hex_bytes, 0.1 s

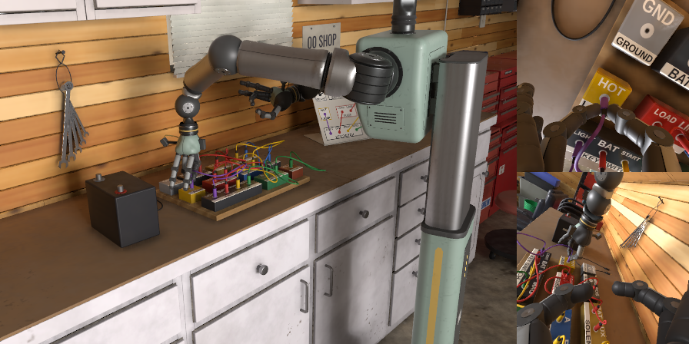R -25 387 1756, -86 18 -49, -49 -56 66, 20, tips 0 -20 129, 23 102 129, 0 18 131, -23 102 129. L -226 566 1548, -1 100 -4, 33 4 94, 5, tips 0 14 144, 23 -88 141, 0 -9 146, -23 -84 142. Base. Camera 658, -1 33 94, 100 2 0

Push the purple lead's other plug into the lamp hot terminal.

800800800800800800D6D8008008008008008008008008008008008008017F781C800800800FFF80080080080083B82380080080080082A811800800800
